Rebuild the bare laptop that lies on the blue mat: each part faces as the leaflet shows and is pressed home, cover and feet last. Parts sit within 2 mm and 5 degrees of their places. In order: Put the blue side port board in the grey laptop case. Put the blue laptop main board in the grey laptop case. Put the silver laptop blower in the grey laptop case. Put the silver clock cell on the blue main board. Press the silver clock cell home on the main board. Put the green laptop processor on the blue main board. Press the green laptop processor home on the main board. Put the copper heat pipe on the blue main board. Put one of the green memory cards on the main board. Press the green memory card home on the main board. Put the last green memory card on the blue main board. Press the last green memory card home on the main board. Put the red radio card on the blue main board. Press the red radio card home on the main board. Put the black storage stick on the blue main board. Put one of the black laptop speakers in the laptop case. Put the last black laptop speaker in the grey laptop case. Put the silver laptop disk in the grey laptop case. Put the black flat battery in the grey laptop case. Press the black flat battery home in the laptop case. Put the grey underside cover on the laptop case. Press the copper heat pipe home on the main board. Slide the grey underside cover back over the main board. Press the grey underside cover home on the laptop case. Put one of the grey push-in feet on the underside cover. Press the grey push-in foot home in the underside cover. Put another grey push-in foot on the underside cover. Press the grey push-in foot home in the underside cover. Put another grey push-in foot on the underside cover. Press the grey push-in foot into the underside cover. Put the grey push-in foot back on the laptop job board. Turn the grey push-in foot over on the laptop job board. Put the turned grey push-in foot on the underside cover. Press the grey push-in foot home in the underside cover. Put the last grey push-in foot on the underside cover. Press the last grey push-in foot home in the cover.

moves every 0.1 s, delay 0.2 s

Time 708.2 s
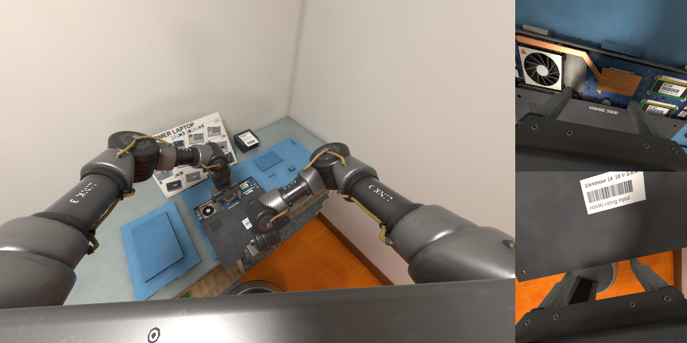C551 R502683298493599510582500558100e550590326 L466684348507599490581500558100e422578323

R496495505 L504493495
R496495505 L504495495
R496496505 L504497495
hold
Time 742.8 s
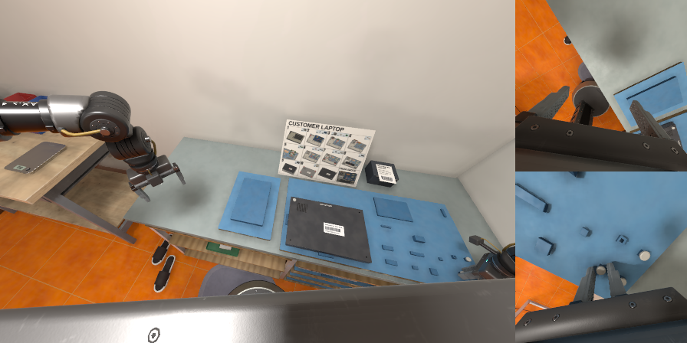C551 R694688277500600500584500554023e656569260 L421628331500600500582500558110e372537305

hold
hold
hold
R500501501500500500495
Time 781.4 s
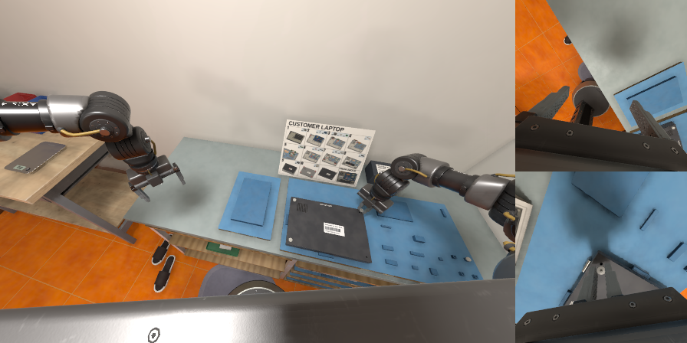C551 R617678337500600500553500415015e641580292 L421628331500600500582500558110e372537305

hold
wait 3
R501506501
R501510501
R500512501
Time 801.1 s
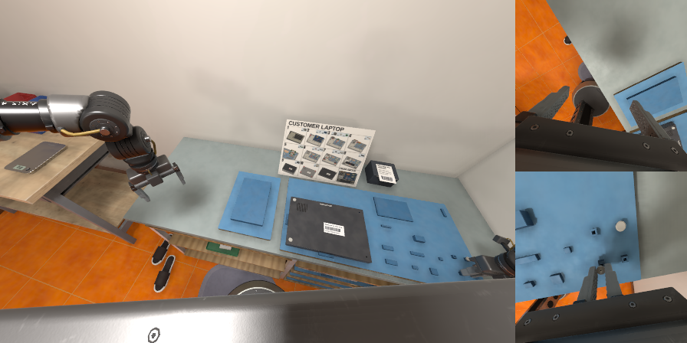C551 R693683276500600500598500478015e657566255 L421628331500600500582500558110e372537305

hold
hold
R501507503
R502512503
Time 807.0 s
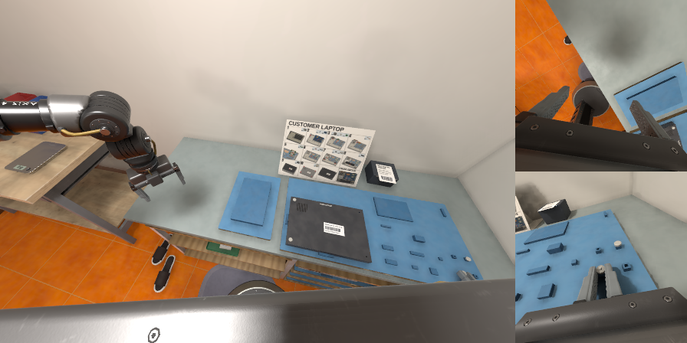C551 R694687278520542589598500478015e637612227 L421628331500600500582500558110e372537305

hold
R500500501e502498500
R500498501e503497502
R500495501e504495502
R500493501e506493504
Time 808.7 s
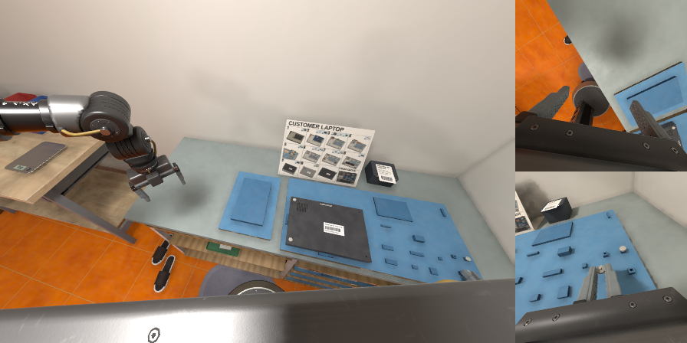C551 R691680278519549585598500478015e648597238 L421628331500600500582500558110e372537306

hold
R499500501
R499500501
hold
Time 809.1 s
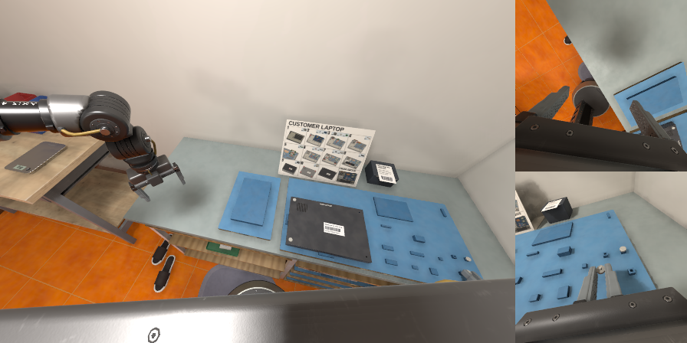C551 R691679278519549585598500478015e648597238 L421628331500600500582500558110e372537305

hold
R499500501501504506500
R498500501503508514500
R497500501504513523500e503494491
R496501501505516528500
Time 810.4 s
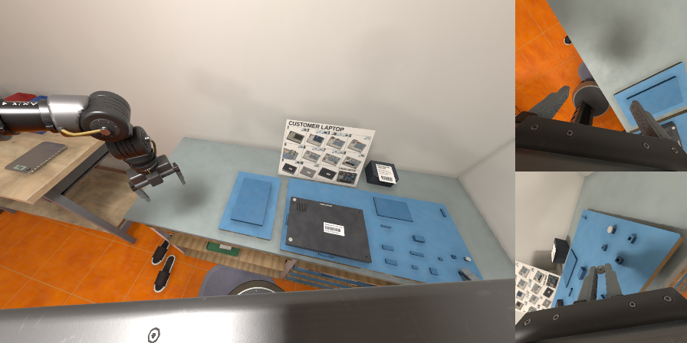C551 R688679278519551584545571446015e651591235 L421628331500600500582500558110e372537305

R496500501506520531500
R496500502506520531500
R496501502506519531500
R496501501506520531500
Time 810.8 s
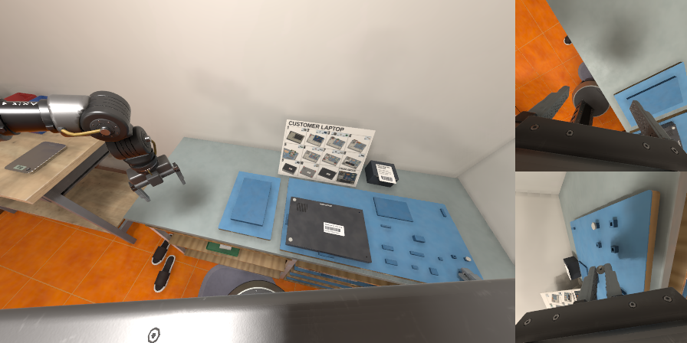C551 R686679278519553583494585447015e652588235 L421628331500600500582500558110e372537305

R496501501505520531500
R497501501505520531500
R497501502506520531500e500498501
R496501502506521530500
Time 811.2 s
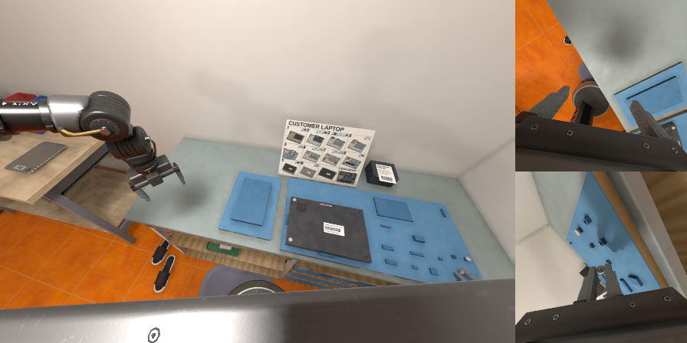C551 R685679278519554582446575463015e653586234 L421628331500600500582500558110e372537305

R496502502506521531500
R496504501505521531500
R496506501505521530500
R497508501505520528500
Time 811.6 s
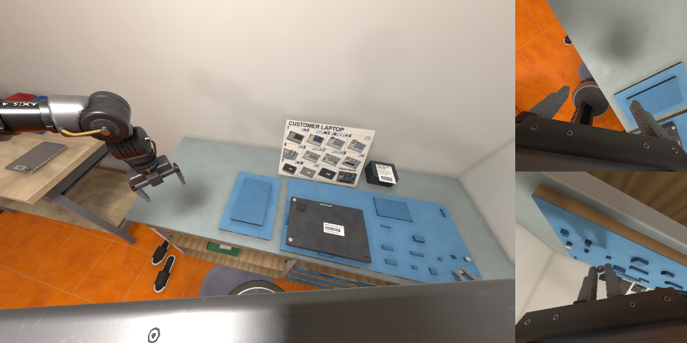C551 R684679279519556581412546489015e654584235 L421628331500600500582500558110e372537305

R497511501505516524500
R498514501503512518500
R499515501501507509500
R499516501
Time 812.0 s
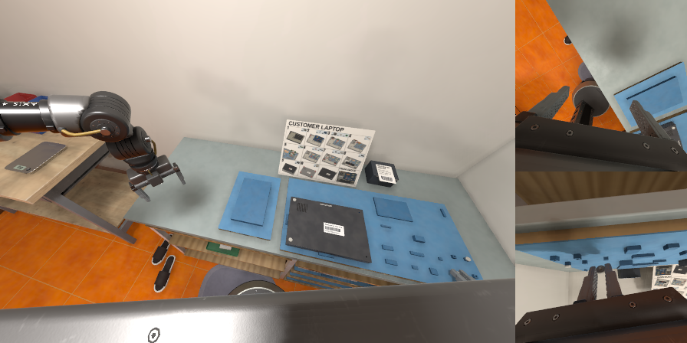C551 R683682278518557580402509516015e653586234 L421628331500600500582500558110e372537305

R499511501
R500505502500500500500
hold
hold
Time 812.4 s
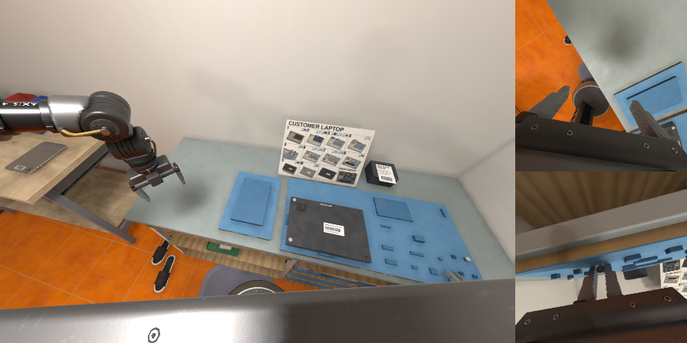C551 R682687278518558580402500522015e651590233 L421628331500600500582500558110e372537305

hold
hold
R500502501500500500515
hold
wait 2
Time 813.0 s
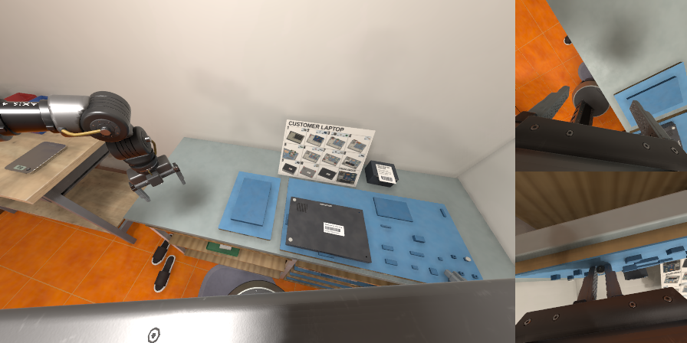C551 R682688279518558580402500522015e651591233 L421628331500600500582500558110e372537305

hold
hold
R500501501
hold
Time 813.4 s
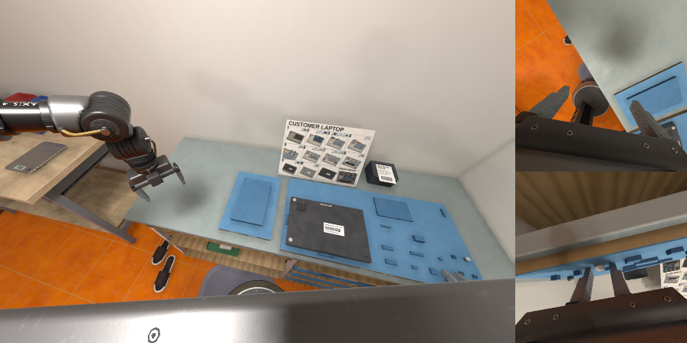C551 R682688279518558580402500522030e651591233 L421628331500600500582500558110e372537305

hold
R499497500498500500500
R499494500496499501500
R499495499494499501500
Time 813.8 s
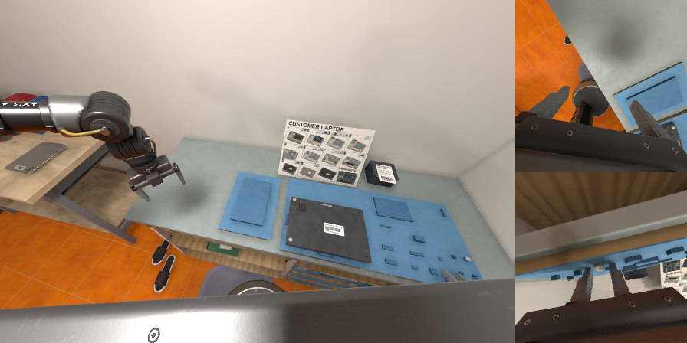C551 R682688279518558580402500522030e651591233 L421628331500600500582500558110e372537305

R499498498492499502500
R499500498491499502500
R499500498491499502500
R499501498491499502500
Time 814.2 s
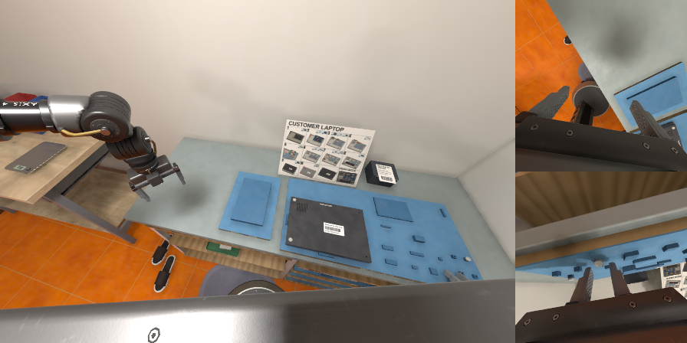C551 R682685278516565574402500521030e654584235 L421628331500600500582500558110e372537305

R499500498491499502497
R499500498491499502500
R499500498491499502500
R499500498491499502500
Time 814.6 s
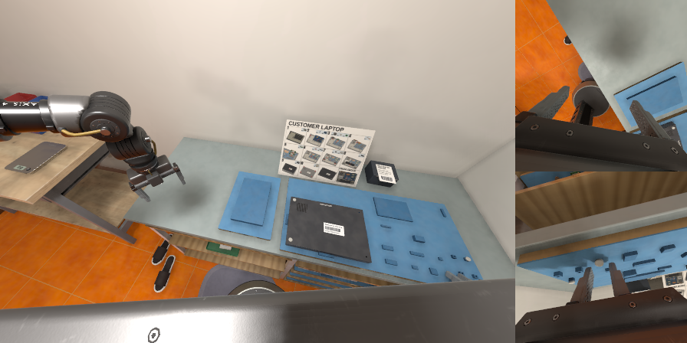C551 R682685276514574566402500520027e656576239 L421628331500600500582500558110e372537305

R499500497490499502500
R499500497490499502500
R499499498491498502500
R498500498492499502500
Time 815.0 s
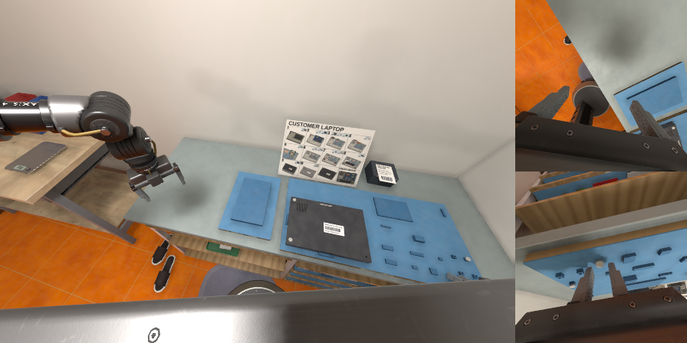C551 R682685275511582556402500519027e658570243 L421628331500600500582500558110e372537305

R500500498493499501500
R499501499495499501500
hold
hold
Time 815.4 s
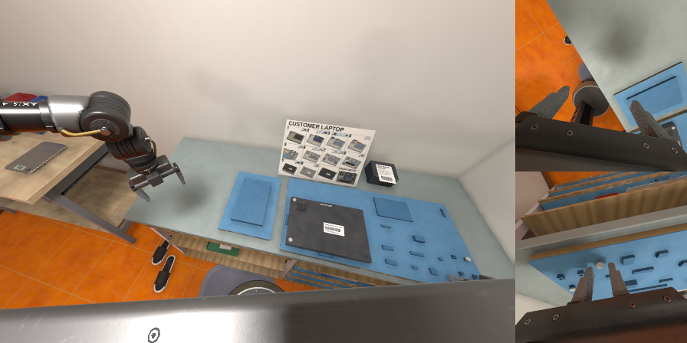C551 R681685273508587548401500517027e659564245 L421628331500600500582500558110e372537305

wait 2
R500502501500498500500
R500502502500496500500
R500503502500494500500
R500503502500494500500
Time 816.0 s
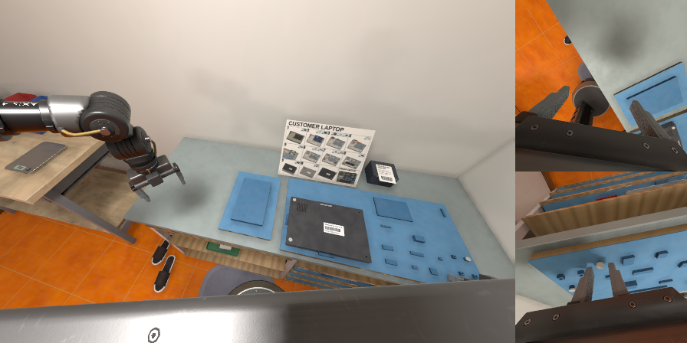C551 R681684274508588547401500516027e659564245 L421628331500600500582500558110e372537305

R501503502500494500500
R501503502500494500500
R500503502500494500500
R500503502500494500497
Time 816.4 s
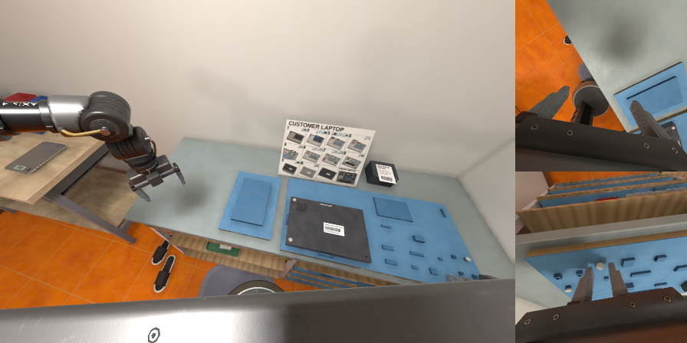C551 R682685274504588548400500508027e659565245 L421628331500600500582500558110e372537305

R500504503500495500500
R500505503500495500495
R500507504
R500507505499498499500
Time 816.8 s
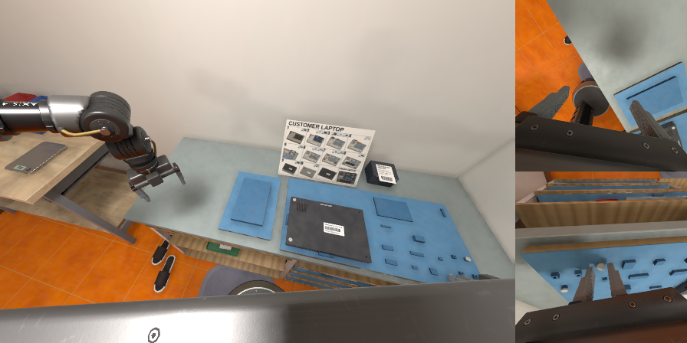C551 R682686274500588548400500500024e658567244 L421628331500600500582500558110e372537305

R500506504
R500503503500500500500
hold
R500501501500500500496
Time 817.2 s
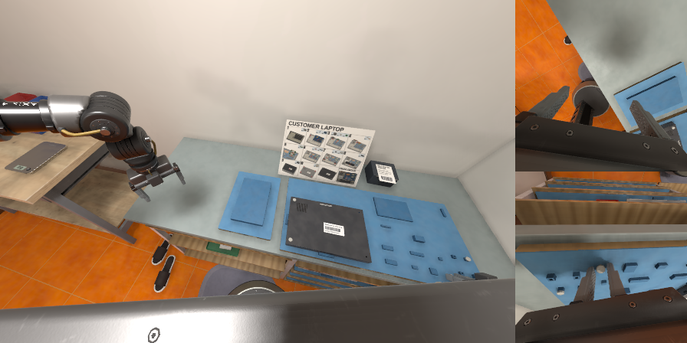C551 R682688276498588547400500496022e658569244 L421628331500600500582500558110e372537305

hold
hold
hold
R499501501500500500494
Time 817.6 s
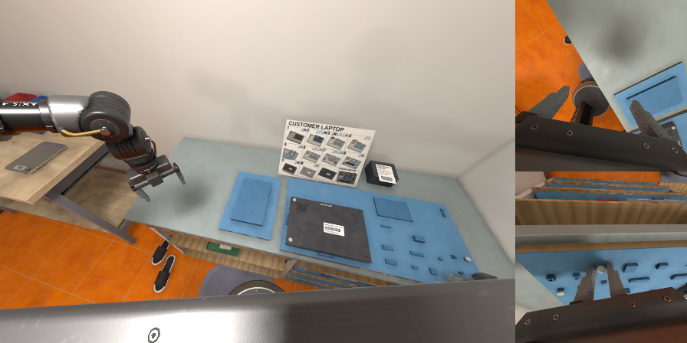C551 R682688276498588547400500496018e658570244 L421628331500600500582500558110e372537305

hold
hold
hold
R500491502
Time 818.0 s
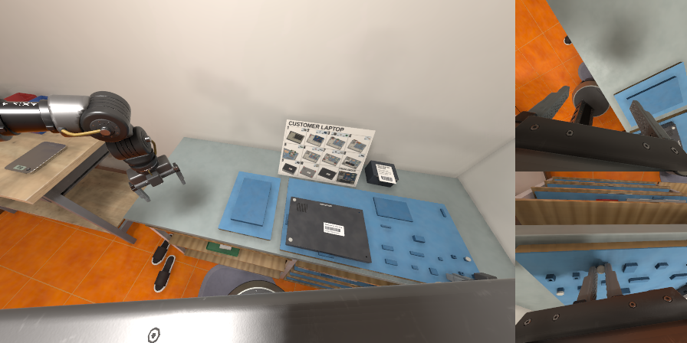C551 R682688275498588548400500496015e658569244 L421628331500600500582500558110e372537305

R498481504
R487476514497497499500
R473479525494493498500
R464484535492491497500
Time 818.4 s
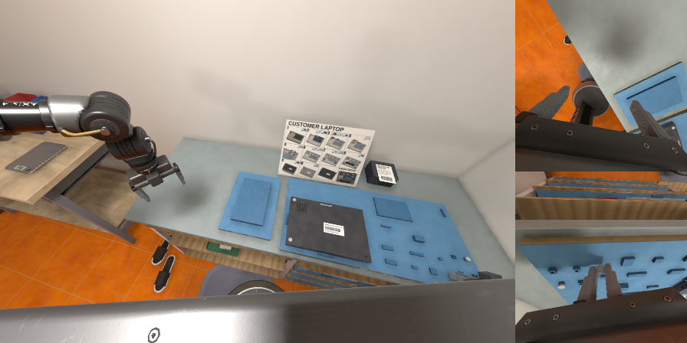C551 R681683276498588547400500496015e658565245 L421628331500600500582500558110e372537305

R459487540491490498500
R458489542491489498500
R458489541491489498500
R458490541491489497500
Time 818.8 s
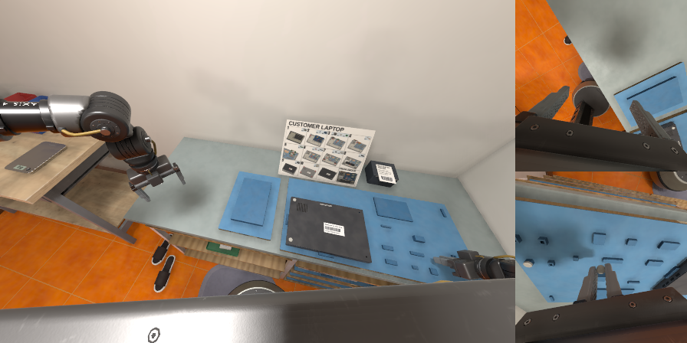C551 R667677290497593538401503484015e659553249 L421628331500600500582500558110e372537305

R457492541490489497500
R457495542490488497500
R458498542490489497500
R458502542491489497500
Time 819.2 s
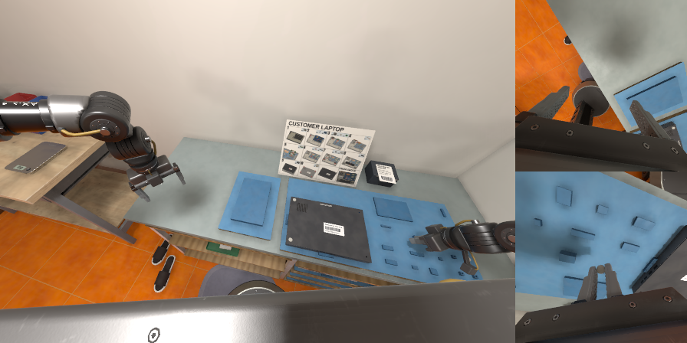C551 R650672306496597525405504469015e659555252 L421628331500600500582500558110e372537305

R458504542491489496500
R458506542490489496500e476552545
R458506543490490496500e471541555
R460506540491490497500e471523558
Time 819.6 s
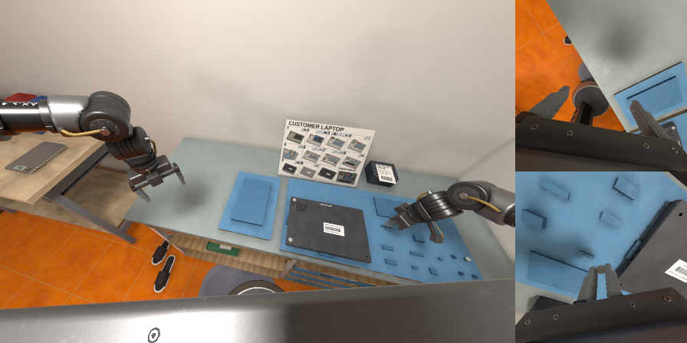C551 R633672322497599513411503454015e654577260 L421628331500600500582500558110e372537305

R463509536492491497500e472510554
R477514523495494497500e481502536
R489518511e490500518
R498514503
